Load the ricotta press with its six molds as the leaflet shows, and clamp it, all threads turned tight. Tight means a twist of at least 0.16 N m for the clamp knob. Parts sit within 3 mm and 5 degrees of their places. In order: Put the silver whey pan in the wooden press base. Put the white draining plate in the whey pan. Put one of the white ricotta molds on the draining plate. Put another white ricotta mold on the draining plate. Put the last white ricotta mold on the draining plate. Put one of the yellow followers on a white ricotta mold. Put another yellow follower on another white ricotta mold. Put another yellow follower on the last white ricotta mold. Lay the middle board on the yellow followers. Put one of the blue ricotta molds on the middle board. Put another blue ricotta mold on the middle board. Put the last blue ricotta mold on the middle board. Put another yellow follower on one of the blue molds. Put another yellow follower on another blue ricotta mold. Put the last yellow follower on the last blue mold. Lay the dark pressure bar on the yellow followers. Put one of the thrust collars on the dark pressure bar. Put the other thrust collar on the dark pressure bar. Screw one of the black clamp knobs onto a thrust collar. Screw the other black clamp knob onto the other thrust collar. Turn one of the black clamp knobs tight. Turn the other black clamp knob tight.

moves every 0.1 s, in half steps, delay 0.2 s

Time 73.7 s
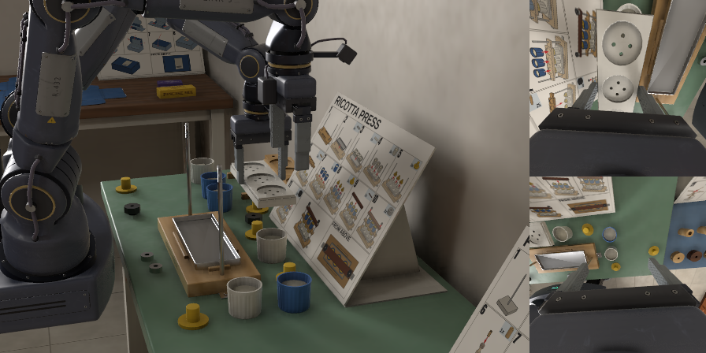C519 R508592545500600500529500404110e433525522 L495632626500600501404500472073e434540666

L426536430
L421532444
L423526458
L438518475
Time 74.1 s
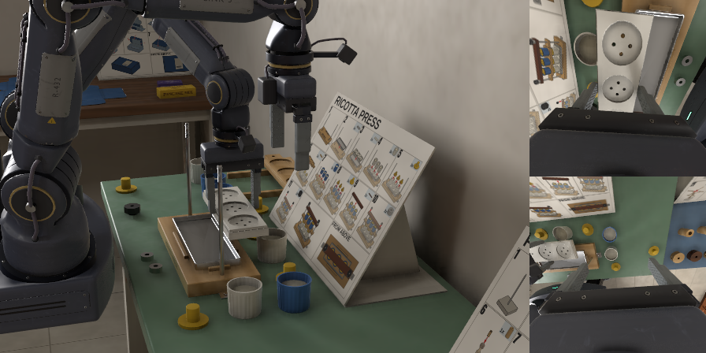C519 R508592545500600500529500404110e433525522 L481640610501600501404501471073e435538658

L453512485
L476506494
hold
L498498500
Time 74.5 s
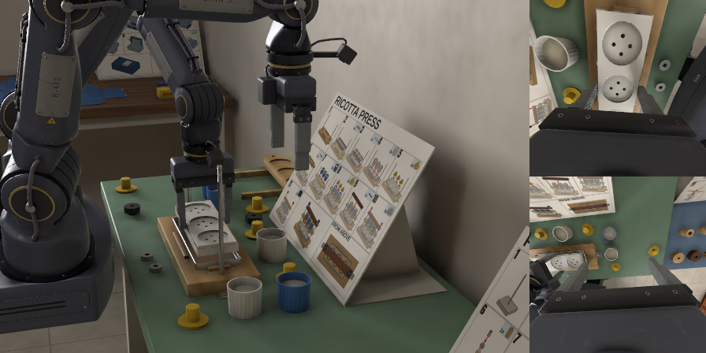C519 R508592545500600500529500404110e433525522 L469644604501600501404501472073e433536654

hold
hold
L500504502
L502510501
L500514502
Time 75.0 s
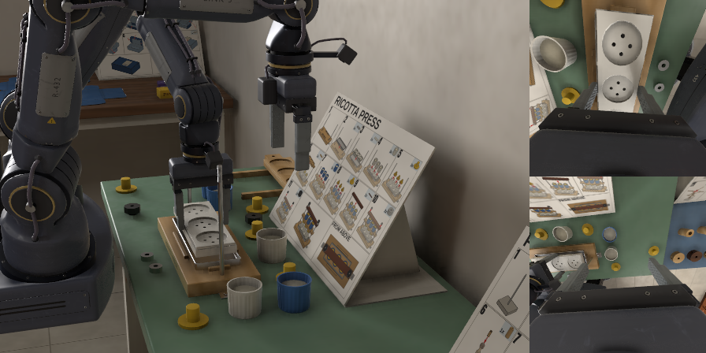C519 R508592545500600500529500404110e433525522 L469644604501600500404501472073e433536654

L498516500
L498514500
L498512500
hold
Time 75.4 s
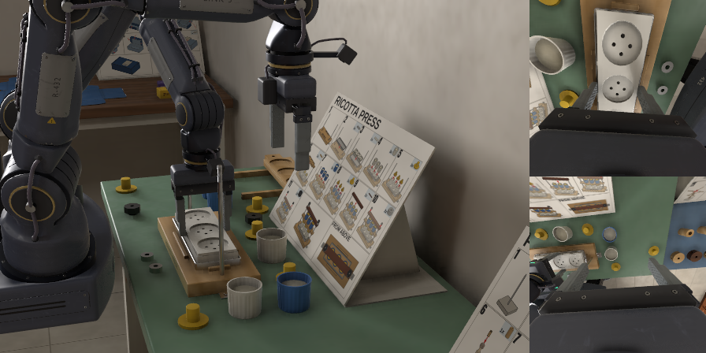C519 R508592545500600500529500404110e433525522 L469648604501600501404501472073e435537653

hold
hold
L498500500500500500517
hold
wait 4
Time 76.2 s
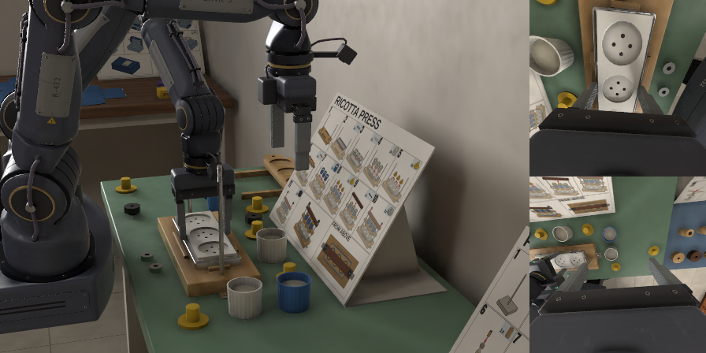C519 R508592545500600500529500404110e433525522 L469649604501600500404501472073e436538652

hold
hold
R496504507 L499490502
R495514520 L501476504
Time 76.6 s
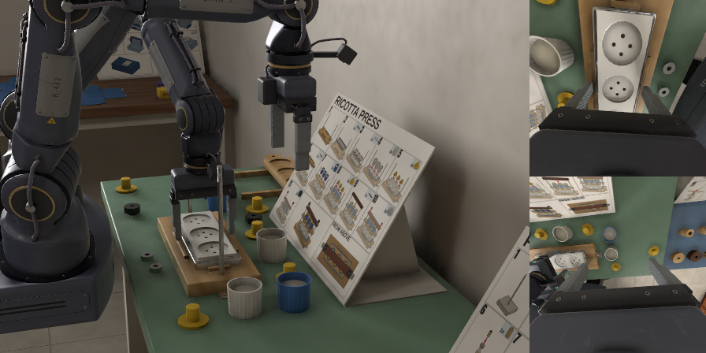C519 R508592545500600500529500404110e433525522 L469649604501600500404501472090e436538652

R493528537 L512458507500498500500
R490544556 L526444514500494498500
R487556571500500500461 L537434530500486500500
R487562580 L544428549500476500500
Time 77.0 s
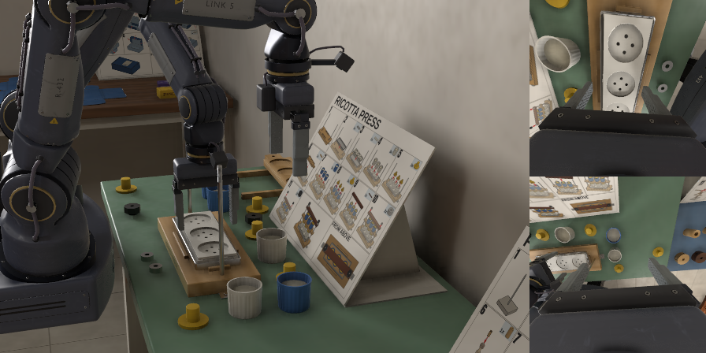C519 R507597551500600500529500404110e434525523 L472643605501600500404501470090e434537654

R489564585 L546434567500470500500
R487564586 L542448584500466500500
R487566586 L534462599500464500481
R487566584 L523476606500464500500
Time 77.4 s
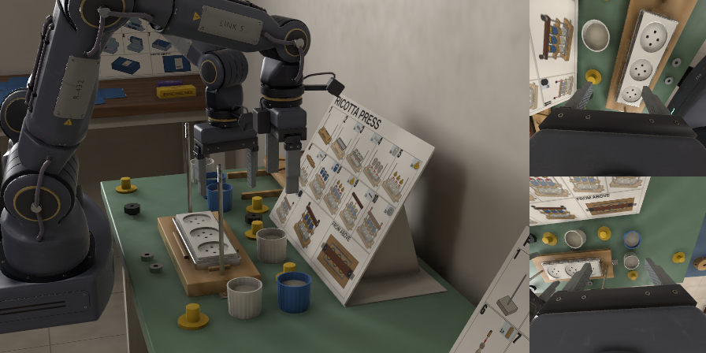C519 R505611568500600500529500404090e442527526 L481629616501600500411501454090e428534660

R487564584 L515490608500466500500
R487566584 L508498610500466500500
R489564577 L497504608500466500500
R489562571 L489508608500468500500
